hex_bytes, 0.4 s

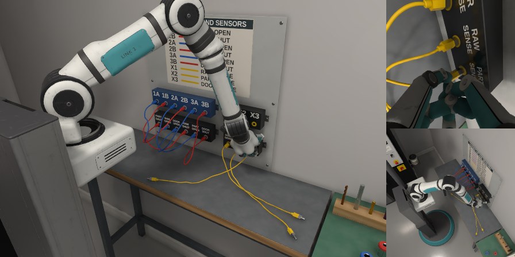R 205 641 1006, 30 78 54, 95 -19 -25, 14, tips 0 -9 146, -14 4 120, 15 22 108, -8 4 147, 20 7 92. Base. Camera 1646, -2 46 89, 100 4 0

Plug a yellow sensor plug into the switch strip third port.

85881F83F800800800FFF8007CF8198008008008008008008188D684A8008008007FC8007FF
